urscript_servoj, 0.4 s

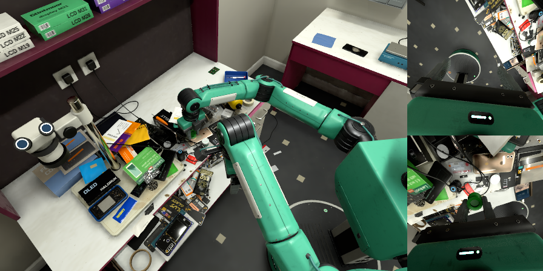R joints 90 49 -72 76 85 -107 84, 679 -397 244, 0 0 -100, -84 -54 0, 31. L joints 111 -2 -74 65 -76 112 -108, 570 -101 424, 0 0 -100, 0 -100 0, 110. Torso joints 455. Camera 663 243 1089, -3 -60 -80, -100 9 -3
servoj([1.5726, 0.8492, -1.2634, 1.3311, 1.4919, -1.8644, 1.4651]) # right
rq_move(182) # right
servoj([1.9410, -0.0291, -1.2928, 1.1285, -1.3312, 1.9566, -1.8847]) # left
rq_move(0) # left
set_torso([0.455])

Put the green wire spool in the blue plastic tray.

servoj([1.5695, 1.0462, -1.2605, 1.4164, 1.5140, -1.8747, 1.4968]) # right
rq_move(255) # right
servoj([1.9378, -0.0259, -1.2964, 1.1352, -1.3313, 1.9519, -1.8828]) # left
set_torso([0.457])
